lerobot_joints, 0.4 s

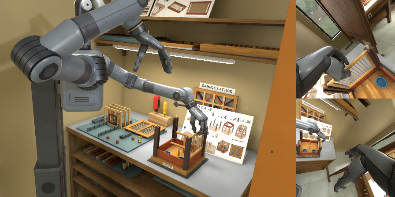R joints 99 138 -52 139 -58 82 -149, 301 -241 1441, 0 0 -100, 100 0 0, 96, tips 17 -13 122, 29 106 123, 6 107 125, -18 107 121. L joints 49 35 -55 85 64 -48 -8, 646 20 1051, 5 -5 -100, -55 84 -6, 18, tips 17 -30 124, 25 -64 125, 6 -63 125, -13 -39 65. Torso joints 857. Camera 94 -1092 1588, 22 93 -29, 98 -21 6
{"right_j1.pos": 98.8, "right_j2.pos": 138.5, "right_j3.pos": -52.0, "right_j4.pos": 138.7, "right_j5.pos": -58.4, "right_j6.pos": 81.8, "right_j7.pos": -149.0, "right_grip.pos": 100, "right_thumb_x.pos": 16.9, "right_thumb_y.pos": -12.7, "right_thumb_z.pos": 121.9, "right_index_x.pos": 29.1, "right_index_y.pos": 106.0, "right_index_z.pos": 123.5, "right_middle_x.pos": 5.6, "right_middle_y.pos": 107.0, "right_middle_z.pos": 124.6, "right_ring_x.pos": -18.0, "right_ring_y.pos": 106.8, "right_ring_z.pos": 121.1, "left_j1.pos": 49.4, "left_j2.pos": 35.1, "left_j3.pos": -54.9, "left_j4.pos": 84.5, "left_j5.pos": 64.2, "left_j6.pos": -48.5, "left_j7.pos": -7.9, "left_grip.pos": 18, "left_thumb_x.pos": 17.0, "left_thumb_y.pos": -29.7, "left_thumb_z.pos": 123.7, "left_index_x.pos": 25.1, "left_index_y.pos": -64.2, "left_index_z.pos": 124.5, "left_middle_x.pos": 5.6, "left_middle_y.pos": -63.4, "left_middle_z.pos": 124.7, "left_ring_x.pos": -13.0, "left_ring_y.pos": -39.0, "left_ring_z.pos": 64.9, "t1.pos": 856.9}

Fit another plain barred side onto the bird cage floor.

{"right_j1.pos": 98.9, "right_j2.pos": 138.5, "right_j3.pos": -51.8, "right_j4.pos": 138.8, "right_j5.pos": -58.3, "right_j6.pos": 82.0, "right_j7.pos": -148.7, "right_grip.pos": 100, "right_thumb_x.pos": 16.8, "right_thumb_y.pos": -12.7, "right_thumb_z.pos": 121.9, "right_index_x.pos": 29.1, "right_index_y.pos": 105.9, "right_index_z.pos": 123.5, "right_middle_x.pos": 5.6, "right_middle_y.pos": 107.0, "right_middle_z.pos": 124.6, "right_ring_x.pos": -18.0, "right_ring_y.pos": 106.8, "right_ring_z.pos": 121.1, "left_j1.pos": 48.6, "left_j2.pos": 39.1, "left_j3.pos": -52.7, "left_j4.pos": 91.1, "left_j5.pos": 63.2, "left_j6.pos": -50.8, "left_j7.pos": -3.8, "left_grip.pos": 18, "left_thumb_x.pos": 16.6, "left_thumb_y.pos": -29.2, "left_thumb_z.pos": 123.7, "left_index_x.pos": 25.5, "left_index_y.pos": -64.2, "left_index_z.pos": 124.6, "left_middle_x.pos": 5.6, "left_middle_y.pos": -63.0, "left_middle_z.pos": 124.7, "left_ring_x.pos": -13.0, "left_ring_y.pos": -39.7, "left_ring_z.pos": 66.2, "t1.pos": 856.9}
